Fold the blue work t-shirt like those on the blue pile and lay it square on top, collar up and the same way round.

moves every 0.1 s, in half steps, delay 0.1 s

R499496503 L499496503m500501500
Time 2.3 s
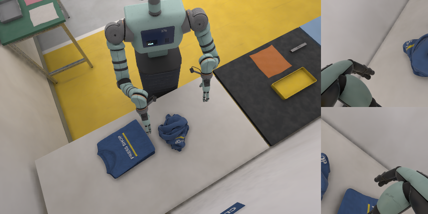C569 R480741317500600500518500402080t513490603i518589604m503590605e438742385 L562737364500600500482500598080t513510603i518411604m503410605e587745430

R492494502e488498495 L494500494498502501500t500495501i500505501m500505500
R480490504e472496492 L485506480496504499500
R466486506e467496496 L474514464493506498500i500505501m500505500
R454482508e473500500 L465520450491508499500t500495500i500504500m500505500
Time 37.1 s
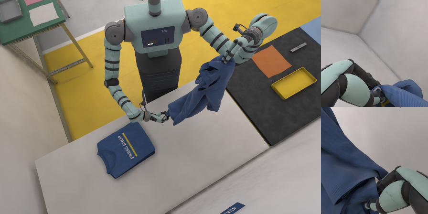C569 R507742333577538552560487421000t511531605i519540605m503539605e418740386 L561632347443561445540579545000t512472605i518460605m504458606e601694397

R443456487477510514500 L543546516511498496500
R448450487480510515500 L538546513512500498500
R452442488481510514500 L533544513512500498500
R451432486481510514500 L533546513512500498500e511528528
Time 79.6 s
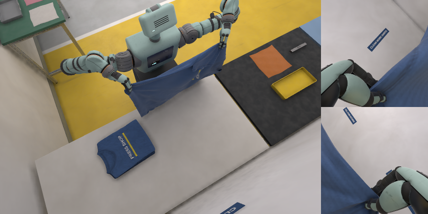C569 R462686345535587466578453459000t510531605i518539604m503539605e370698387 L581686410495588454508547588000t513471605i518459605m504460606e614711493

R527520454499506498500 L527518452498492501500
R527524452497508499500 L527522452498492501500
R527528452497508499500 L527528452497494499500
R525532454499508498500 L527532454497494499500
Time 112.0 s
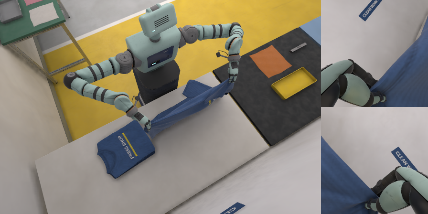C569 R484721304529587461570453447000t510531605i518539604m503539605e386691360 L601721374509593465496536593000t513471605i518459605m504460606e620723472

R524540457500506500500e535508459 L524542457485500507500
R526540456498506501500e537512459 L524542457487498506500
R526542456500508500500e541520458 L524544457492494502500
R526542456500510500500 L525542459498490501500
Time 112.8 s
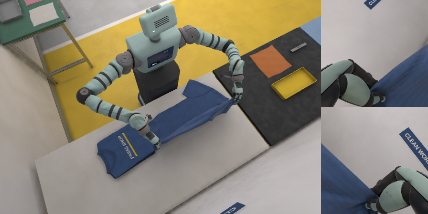C569 R496741283523588459565455438000t510531605i518539604m503539605e402699342 L612741353506589456488545589000t513471605i518459605m504460606e615745459

R525546459501510502500 L521544462502490499500
R525546459501510502500 L521546462502490499500
R525546459500510500500 L520548462502490499500
R523546459498510501500 L520546464500488500500
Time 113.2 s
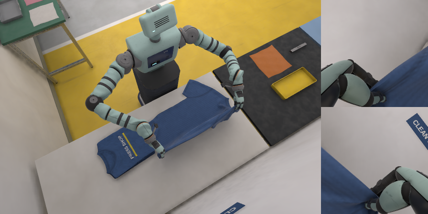C569 R501752273519589459560456433000t510531605i518539604m503539605e412707336 L617752344509590458481543588000t513471605i518458605m504460606e612751451

R523548459498510501500 L520548464500488500500
R523550461497510499500e552538486 L520550464499490498500
R522550464497510499500 L520550464501490497500
R520550464497510499500 L518550465500488500500
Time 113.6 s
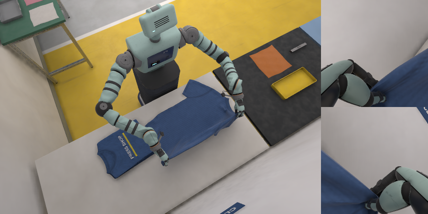C569 R507764263516589457555456429000t510531605i518539604m503539605e422715331 L622764335512590459474543587000t513471605i518458605m504460606e607756444

R521548466497510499500 L517550467500488500500
R518544469499508498500 L516544472500490500500
R514534477499506498500 L514532477500494500500
R510524484498504501500 L510522484500496500500
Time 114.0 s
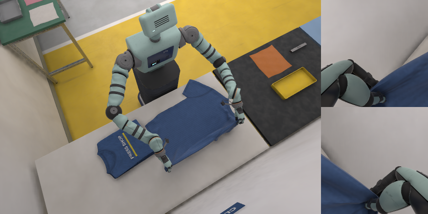C569 R511776255514589456550455426000t510531605i518539604m503539605e433725330 L626776327515591461467542584000t512471605i518459605m504460606e602759437

R505510494 L503512495500496500500
hold
hold
hold
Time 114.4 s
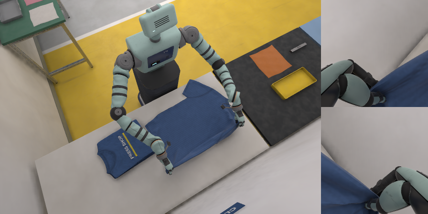C569 R513779252513588455549455425000t510531605i518539604m503539605e437728330 L627780325516591462465542584000t512471605i518459605m504460606e600760434

R498496501
hold
hold
hold
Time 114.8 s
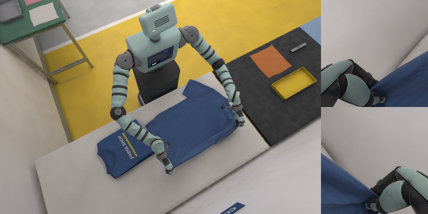C569 R512779252513588455549455425000t510531605i518539604m503539605e437728330 L627780325516591462465542584000t512471605i518459605m504460606e600760434

hold
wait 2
R493498513500502500500 L496498508
R488500521 L492498515497500499500
R484504530499502498500 L488502521497498499500
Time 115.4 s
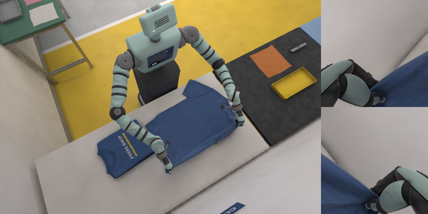C569 R512779254512588455548455425000t510531605i518539604m503539605e436728330 L627780326516591461465542584000t512471605i518459605m504460606e601760435

R480506538499502498500 L485504526496498499500
R477510539497504499500e472508505 L484510528495498497500
R477514539 L484514528495498497500
R480518538500502500500 L485518526496498499500
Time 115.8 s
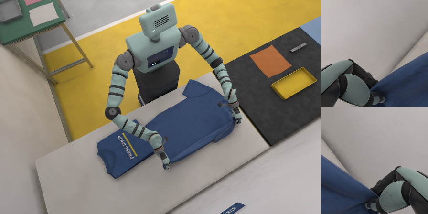C569 R507782261512587453546453425000t510531605i518539604m503539605e429729331 L624782331519589459464545582000t512471605i518459605m504460606e599765440

R481520533500504500500 L484520524496496499500
R484522530497504499500 L484522524
R484526528 L486526523497498499500
R484530528497502499500 L488530523497498499500
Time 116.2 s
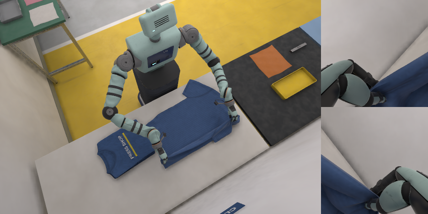C569 R504787268512587452544452424000t510531605i518539604m503539605e424733333 L621787336520588457463547580000t512471605i518459605m504460606e596770446

R485536526497502499500 L488534523497498499500
R488538523497504499500 L488538521497496499500
R491536519e502526506 L490536516
R492530515499502498500e503516503 L493530513497498499500
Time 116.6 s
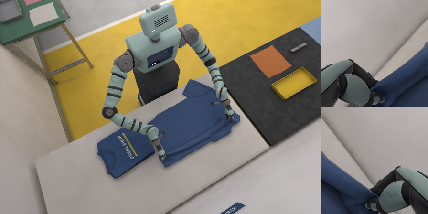C569 R501796273511586450542450424000t510531605i518539604m503539605e421740336 L619795341522587456461549578000t512471605i518459605m504460606e592776451

R495520510e504516505 L495522510
R497508505e503512503 L495508506
Re504506501
hold
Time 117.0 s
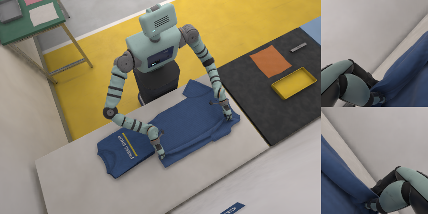C569 R500800275512586450541450424000t510531605i518539604m503539605e421743337 L618800342523587455461550577000t512471605i518459605m504460606e589779453

hold
hold
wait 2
L500498500
hold
